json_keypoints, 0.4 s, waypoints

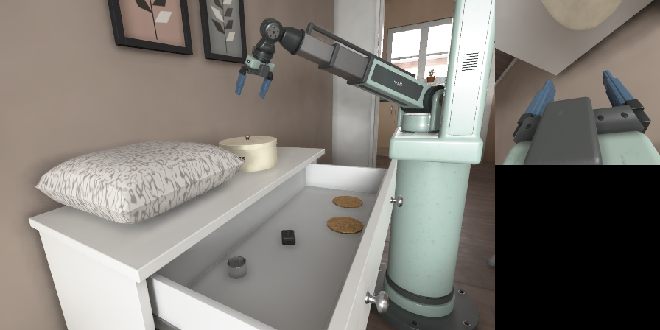R 597 506 402, 48 -7 -87, 45 88 17, 94. Camera 67 1358 377, 54 -81 -25, -84 -54 -7
{"arm": {"points": [539.0, 514.1, 506.7, 571.2, 455.5, 391.9, 622.0, 555.6, 411.7]}}

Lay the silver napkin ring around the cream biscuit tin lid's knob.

{"arm": {"points": [459.7, 576.5, 463.5, 481.9, 544.4, 337.6, 555.8, 612.1, 380.5]}}
